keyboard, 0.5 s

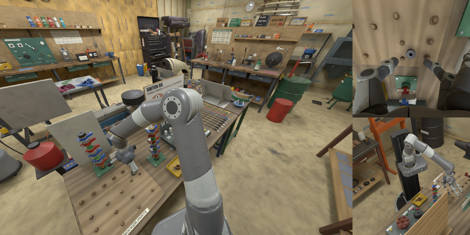R -284 686 406, 0 100 0, -73 0 68, 65, tips 0 -46 176, 30 125 157, 0 43 178, -30 125 157. Camera 769, 0 60 80, 100 0 0

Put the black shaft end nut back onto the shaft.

> d1 f36 x17 thumb 0 7 0 middle 0 -6 0
